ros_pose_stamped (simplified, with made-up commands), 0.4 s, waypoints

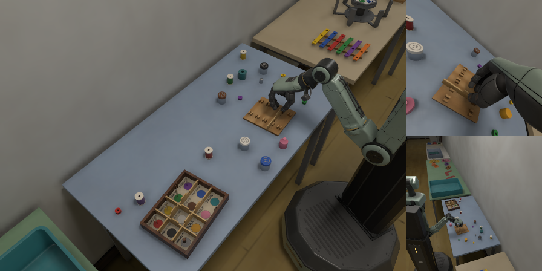R 266 -365 78, 0 0 -100, 47 -89 0, 12, tips 19 41 148, 31 72 150, 9 72 150, -13 48 80. Base. Camera 916 355 1025, -25 -59 -77, -90 43 -4
pose: {position: {x: 0.2656, y: -0.3646, z: 0.0781}, orientation: {x: 0.971, y: 0.240, z: 0.001, w: 0.001}}
gripper: {position: 0.0122}
thumb: {thumb_x: 0.0190, thumb_y: 0.0407, thumb_z: 0.1481}
index: {index_x: 0.0306, index_y: 0.0720, index_z: 0.1497}
middle: {middle_x: 0.0085, middle_y: 0.0720, middle_z: 0.1496}
ring: {ring_x: -0.0133, ring_y: 0.0482, ring_z: 0.0797}
base: {forward: 0.0000, left: 0.0000, turn_left: 0.000}

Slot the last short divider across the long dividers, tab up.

pose: {position: {x: 0.2682, y: -0.3663, z: 0.0539}, orientation: {x: 0.972, y: 0.235, z: 0.001, w: 0.001}}
gripper: {position: 0.0125}
thumb: {thumb_x: 0.0191, thumb_y: 0.0412, thumb_z: 0.1481}
index: {index_x: 0.0305, index_y: 0.0714, index_z: 0.1497}
ring: {ring_x: -0.0133, ring_y: 0.0482, ring_z: 0.0798}
